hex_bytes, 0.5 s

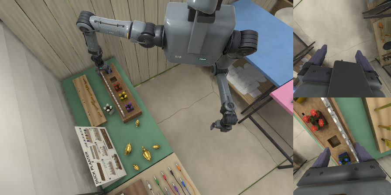R -431 1142 839, 1 100 -3, -98 1 -17, 78. L 463 1219 355, 0 100 0, -98 0 17, 94. Base. Camera 2117, -5 89 46, 100 6 0

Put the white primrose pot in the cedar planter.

E0F8518307F37D1C582BF800800800800800800000800800800
